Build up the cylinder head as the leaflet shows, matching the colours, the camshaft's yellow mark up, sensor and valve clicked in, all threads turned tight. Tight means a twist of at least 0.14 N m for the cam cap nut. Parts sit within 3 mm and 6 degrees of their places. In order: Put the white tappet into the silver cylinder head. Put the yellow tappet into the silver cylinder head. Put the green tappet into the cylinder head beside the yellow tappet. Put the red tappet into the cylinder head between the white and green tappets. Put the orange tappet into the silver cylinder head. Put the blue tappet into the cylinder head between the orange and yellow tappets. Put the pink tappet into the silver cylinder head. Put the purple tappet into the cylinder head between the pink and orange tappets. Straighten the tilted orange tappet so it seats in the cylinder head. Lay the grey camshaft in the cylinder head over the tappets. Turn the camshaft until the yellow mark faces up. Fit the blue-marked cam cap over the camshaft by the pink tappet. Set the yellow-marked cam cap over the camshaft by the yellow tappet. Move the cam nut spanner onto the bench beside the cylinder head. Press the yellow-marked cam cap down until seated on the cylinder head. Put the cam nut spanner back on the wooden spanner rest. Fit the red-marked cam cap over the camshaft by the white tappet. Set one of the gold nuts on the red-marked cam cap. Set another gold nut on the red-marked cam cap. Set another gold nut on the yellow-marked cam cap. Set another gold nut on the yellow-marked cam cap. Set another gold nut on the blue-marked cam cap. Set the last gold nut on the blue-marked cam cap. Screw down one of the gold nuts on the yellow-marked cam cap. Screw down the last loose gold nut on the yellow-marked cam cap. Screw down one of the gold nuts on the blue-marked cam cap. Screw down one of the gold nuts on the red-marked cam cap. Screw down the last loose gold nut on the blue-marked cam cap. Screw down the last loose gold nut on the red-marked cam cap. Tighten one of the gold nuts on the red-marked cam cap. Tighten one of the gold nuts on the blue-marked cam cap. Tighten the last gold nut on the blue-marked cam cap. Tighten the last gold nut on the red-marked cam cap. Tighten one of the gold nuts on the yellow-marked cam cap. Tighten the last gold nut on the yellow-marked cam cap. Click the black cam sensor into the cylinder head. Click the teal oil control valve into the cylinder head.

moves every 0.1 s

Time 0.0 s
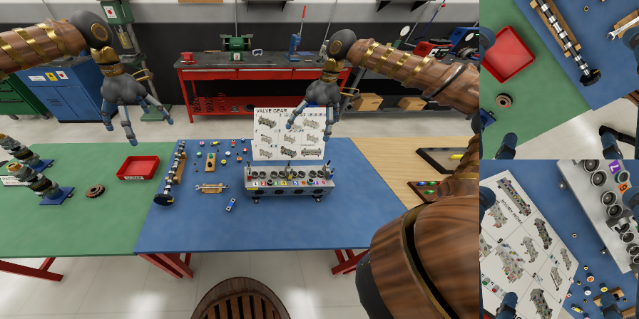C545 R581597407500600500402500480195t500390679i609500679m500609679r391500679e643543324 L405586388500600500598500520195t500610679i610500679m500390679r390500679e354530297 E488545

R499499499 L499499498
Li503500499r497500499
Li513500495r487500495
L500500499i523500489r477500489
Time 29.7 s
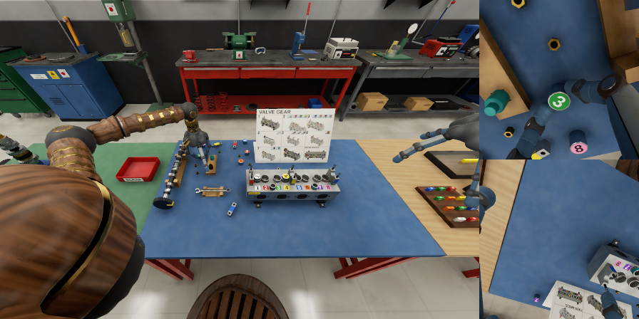C546 R660597338500600500406500535195t500390679i646500657m500609679r354500657e669543235 L442665424501600500410500457028t500523679i646500657m500475679r354500658e372579348 E520546

Lm500505500
Lt500496498i499500501m500503498r501500501
Lt500492497i494500505m500507496r507500506
L500493499t500491496i492500506
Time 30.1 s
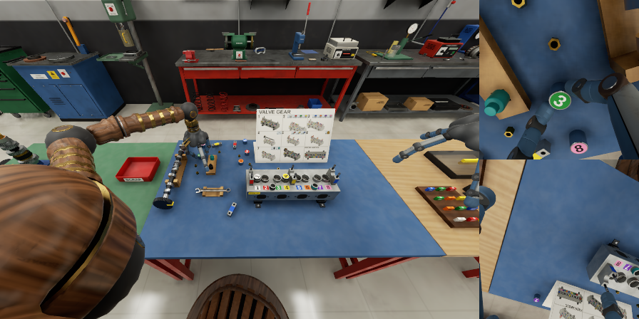C546 R660597338500600500406500535195t500390679i646500657m500609679r354500657e669543235 L442665424501600500410500457026t500523679i644500659m500478679r356500659e372579348 E520546

L501485498t500493497i492500506m500508496r508500506
L507477494500503500500i492500506r508500506
L516472488500507500500i492500506r508500506e504485505
L528470481500510500500i492500505r508500505e506482507
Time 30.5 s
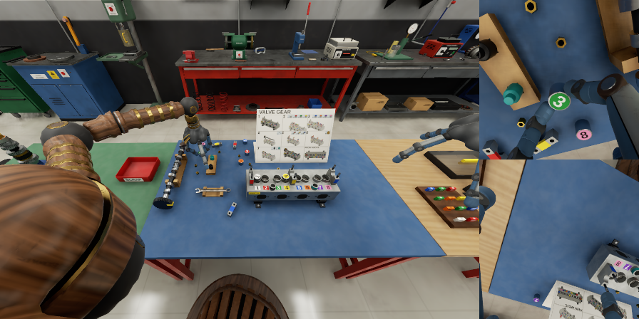C546 R660597338500600500406500535195t500390679i646500657m500609679r354500657e669543235 L446657422501600500408501462025t500522679i634500667m500478679r366500667e372575348 E520546

L538471475500513500500i492500505r508500505e511483511
L545474470500517500500i492500505r508500505e514486513
L549474469500520500500i492500505r508500505e520488517
L550477468499521500500i491500504r509500505e523491519
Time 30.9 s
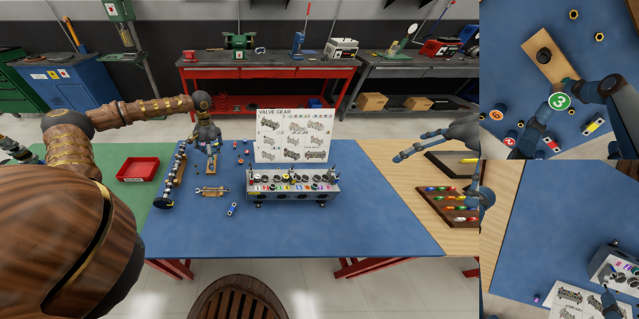C546 R660597338500600500406500535195t500390679i646500657m500609679r354500657e669543235 L464645410500600501401500485025t500522679i624500673m500478679r375500673e376567352 E520546

Re500500502 L551479468499522500500i492500504r506500503e527490520
L552481469499524500500e529492521
L552481469499525500500i497500502r503500501e533494522
L553483468499524499500e537493522
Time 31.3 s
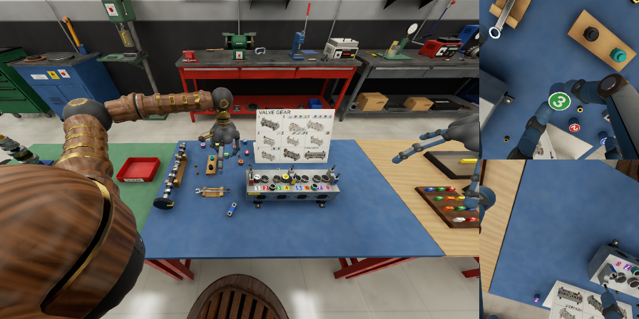C546 R660598338500600500406500535195t500390679i646500657m500609679r354500657e669543235 L486638396499600500402499521025t500522679i617500677m500478679r382500676e388564361 E520546

L553485469499524499500e541494522
L553487469500524500500e543495521
L553488470500523500500e546495520
L554490470499522499500e551499519
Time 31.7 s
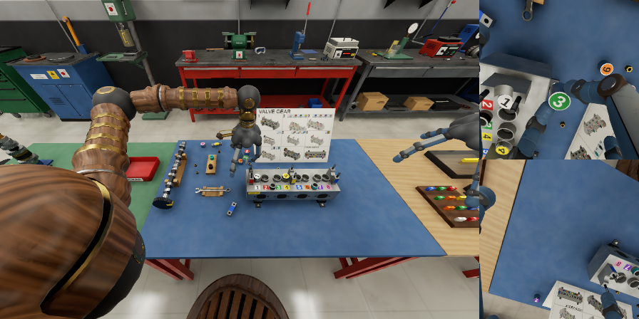C546 R660597338500600500406500535195t500390679i646500657m500609679r354500657e669542235 L510631383499600500416499554025t500522679i616500677m500478679r384500677e407559370 E520546

L554492470499520499500e553500517
L552497471500518499500e552502514
L548500473500515499500e550502510
L540504477500511499500e544504507
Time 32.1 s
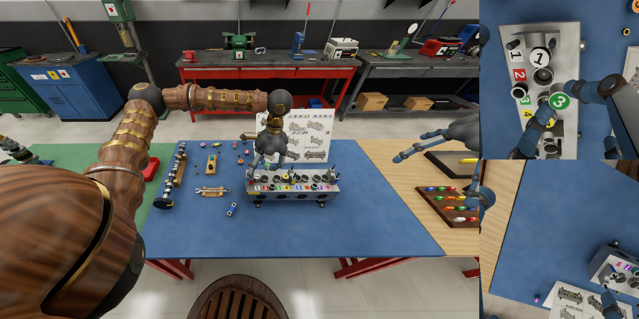C546 R660597338500600500406500535195t500390679i646500657m500609679r354500657e668543235 L533629371499600500434500575025t500522679i616500677m500478679r384500677e429558376 E520546

L530508482500508499500e532509505
L517510489500505499500e520510503
L506512494e510508501
L501507499500501499500
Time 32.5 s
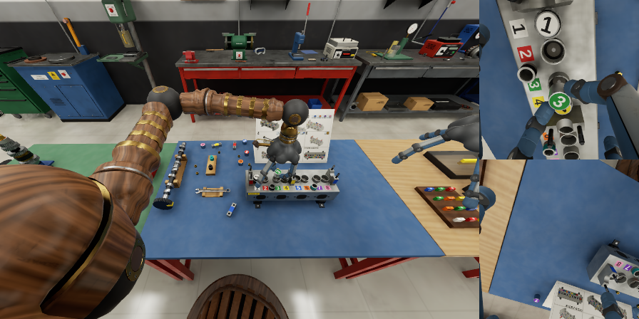C546 R660598338500600500406500535195t500390679i646500657m500609679r354500657e668543235 L542635365499600500441500581025t500522678i616500677m500478679r384500677e439562377 E520546

hold
hold
hold
hold
hold
